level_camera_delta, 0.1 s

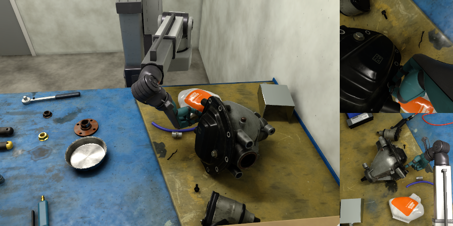R 102 647 666, 93 20 30, -13 97 -22, 0, tips 14 35 122, 18 58 122, 7 35 81, -8 30 74, -18 32 65. Camera 1703, 0 69 73, 100 0 0

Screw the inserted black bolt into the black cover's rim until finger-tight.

R500500499500500500503t501495500i498505501m500500500r500500500l500500500
